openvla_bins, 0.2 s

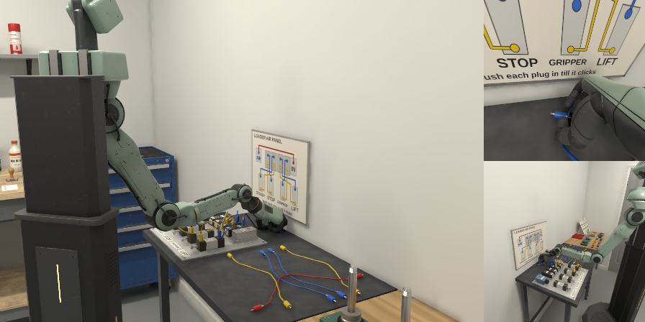R 124 290 1959, 2 77 64, 100 0 -3, 12, tips 22 34 128, 23 79 131, 7 52 89, -14 49 80. Base. Camera 651, 0 -98 -19

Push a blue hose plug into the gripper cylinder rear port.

128 128 128 128 128 128 26 128 128 128 128 128 128 128 128 128 128 128 128 128 128 128
